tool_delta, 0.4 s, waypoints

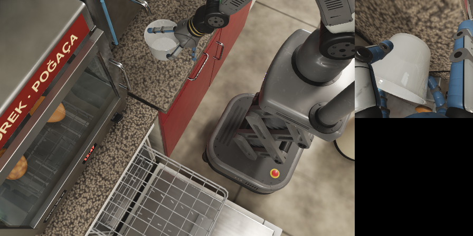R -17 862 534, -50 86 10, -29 -6 -96, 71, tips 0 -47 123, 81 0 120, 0 38 123, -85 0 118. Camera 1862, 0 95 33, 100 0 0

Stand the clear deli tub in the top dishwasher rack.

R585620458479501464485t500508499i504500497m500490498r500500500
